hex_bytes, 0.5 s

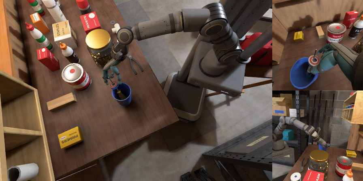R -129 593 269, 16 67 -73, -93 35 12, 37, tips 12 6 105, 12 73 106, 5 37 61. Camera 743, -4 93 36, 100 4 0

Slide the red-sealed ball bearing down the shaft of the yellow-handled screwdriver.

75A8053F78008008006717FD7A08017FF863801800800800
